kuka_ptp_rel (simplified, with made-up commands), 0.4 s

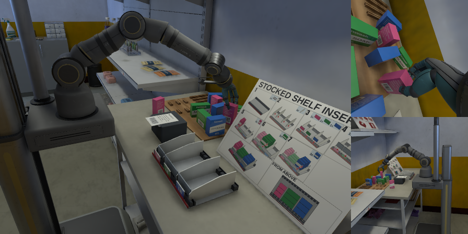R joints 9 51 -18 70 55 34 -86, 649 -160 116, 11 -24 -97, 91 42 0, 26, tips 13 19 104, 18 58 105, 3 57 106. Torso joints 577. Base. Camera 45 -867 495, 40 81 -44, 90 -43 3

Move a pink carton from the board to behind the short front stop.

PTP_REL {A1 -17.23, A2 -10.17, A3 -19.83, A4 9.66, A5 -10.75, A6 -1.59, A7 30.98}
GRIP(10.8)
